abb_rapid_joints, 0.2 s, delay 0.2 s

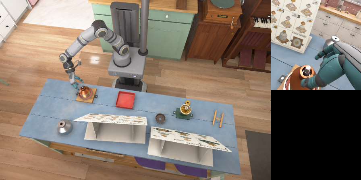R joints 42 23 -17 106 59 66 -78, 381 -236 148, 2 47 -88, 100 -5 0, 38, tips 13 5 105, 12 74 106, 5 36 62. Torso joints 518. Base. Camera 964 264 1203, -50 -9 -86, -16 99 -1
MoveAbsJ [42.1,23.0,-16.7,105.7,58.8,65.7,-77.6], vmax, fine, tool0;
g_MoveTo 37.8;
Set_thumb [12.5,4.7,104.8];
Set_index [12.3,74.0,106.0];
Set_middle [5.4,36.3,61.9];
Set_torso [517.8];
Set_base [0.0,0.0,0.0];

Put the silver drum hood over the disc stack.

MoveAbsJ [36.8,26.0,-15.6,98.5,63.2,54.2,-61.9], vmax, fine, tool0;
g_MoveTo 40.5;
Set_thumb [12.6,2.6,104.7];
Set_index [12.3,75.3,105.0];
Set_middle [5.5,36.4,61.5];
Set_base [0.0,-0.1,0.0];
